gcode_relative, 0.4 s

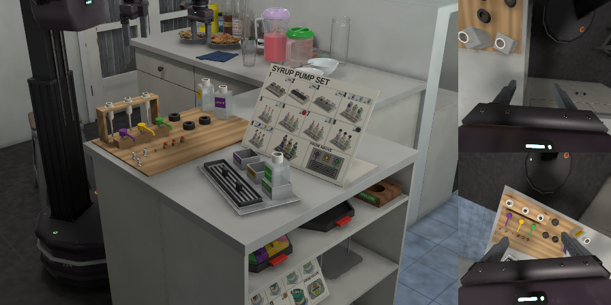R 403 -189 349, 0 0 -100, 0 100 0, 110. L 491 196 262, 0 0 -100, -87 50 1, 76. Base. Camera 1274 -1826 783, -28 86 -43, 95 31 -1

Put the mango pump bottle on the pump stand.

T1 G91 G1 X0.3 Y1.7 Z0.2 A-0.1 B0.0 C0.0 S110.0
T2 G91 G1 X0.3 Y1.6 Z-0.4 A-0.1 B0.1 C0.0 S76.1
M100 (base) 65.0 65.1 -0.3
